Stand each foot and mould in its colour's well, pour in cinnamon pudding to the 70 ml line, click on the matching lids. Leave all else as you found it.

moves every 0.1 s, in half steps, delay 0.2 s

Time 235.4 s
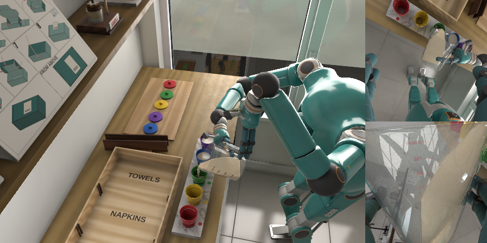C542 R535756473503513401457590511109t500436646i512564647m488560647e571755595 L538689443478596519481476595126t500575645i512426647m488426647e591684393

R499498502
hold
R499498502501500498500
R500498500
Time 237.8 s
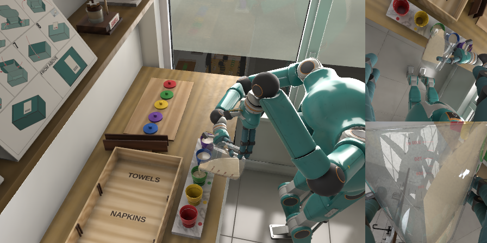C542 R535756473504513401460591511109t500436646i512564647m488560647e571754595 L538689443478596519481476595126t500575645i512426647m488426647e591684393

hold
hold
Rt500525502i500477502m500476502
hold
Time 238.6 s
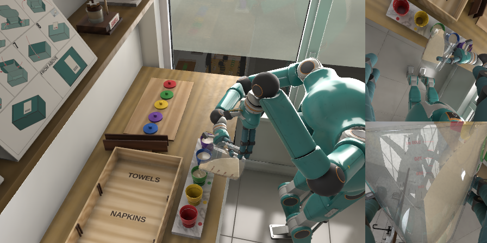C542 R535756473504513401460591511109t500437646i512564647m488560647e571754595 L538689443478596519481476595126t500575645i512426647m488426647e591684393

hold
hold
hold
hold
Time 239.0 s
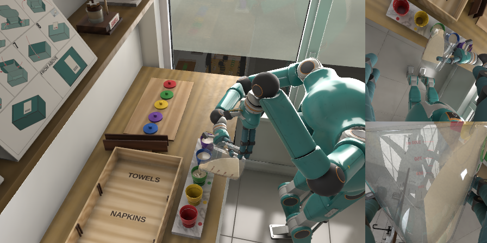C542 R535756473504513401460591511109t500436646i512564647m488560647e571754595 L538689443478596519481476595126t500575645i512426647m488426647e591684393

hold
hold
hold
hold
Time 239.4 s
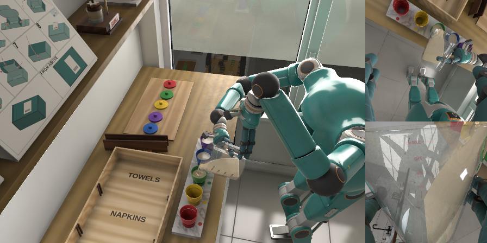C542 R535756473504513401460591511109t500436646i512564647m488560647e571754595 L538689443478596519481476595126t500575645i512426647m488426647e591684393

R500500500
R500504500501500507500
R500510500500500513500
R496510500500500513500
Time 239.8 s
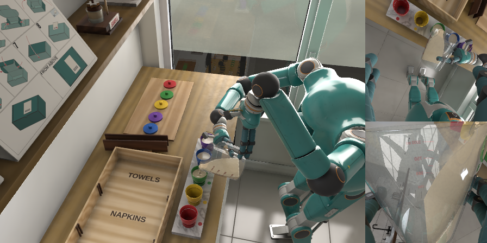C542 R534757473503514401457589511109t500436646i512564647m488560647e571755595 L538689443478596519481476595126t500575645i512426647m488426647e591684393

R490508502501500512500
R493502501501500507500
R497500501
hold
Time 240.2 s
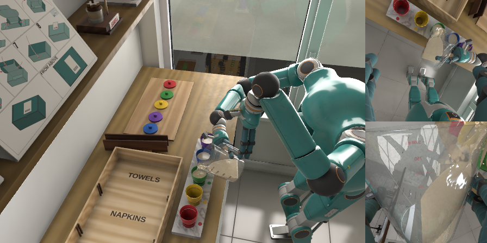C542 R533758473502514401450586511109t500436646i512564647m488560647e572756594 L538689443478596519481476595126t500575645i512426647m488426647e591684393

hold
hold
hold
hold
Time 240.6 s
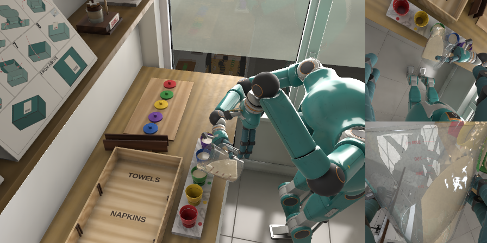C542 R533758473502514401451586511109t500436646i512564647m488560647e572756594 L538689443478596519481476595126t500575645i512426647m488426647e591684394

hold
hold
R498490490
R495482479
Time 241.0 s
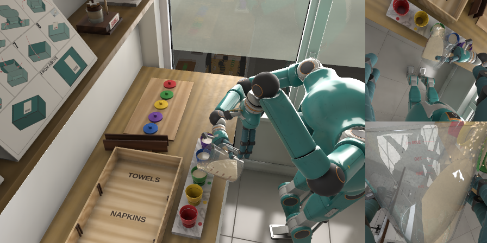C542 R533758473502514401451586511109t500436646i512564647m488560647e572756594 L538689443478596519481476595126t500575645i512426647m488426647e591684393

R491474464
R486474452500500500500
R485480443e475480449
R482490439e477484443
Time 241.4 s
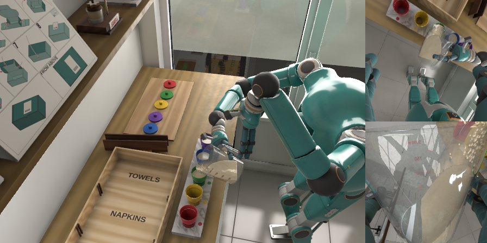C542 R531753464502514401450586511109t500436646i512564647m488560647e568753588 L538689443478596519481476595126t500575645i512426647m488426647e591684394

R484502440e486496439
R487514446e493506443
R490518459e499508454
R493514474
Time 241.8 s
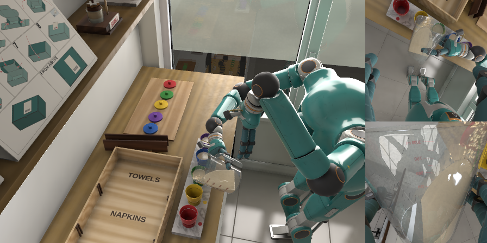C542 R528754452503514401450586511109t500436646i512564647m488560647e564752575 L538689443477596519481476595126t500575645i512426647m488426647e591684394

R497504489
R499502497
hold
hold
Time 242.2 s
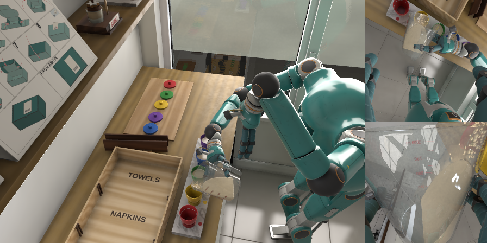C542 R527756449502514401450586511109t500436646i512564647m488560647e564753571 L538689443478596519481476595126t500575645i512426647m488426647e591684394

hold
hold
hold
hold
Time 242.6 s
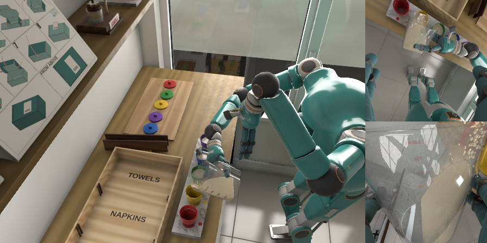C542 R527756449502514401450586511109t500436646i512564647m488560647e564753571 L538689443478596519481476595126t500575645i512426647m488426647e591684394

hold
R504498500498500490500
R509496500499500479500
R508492502499500479500
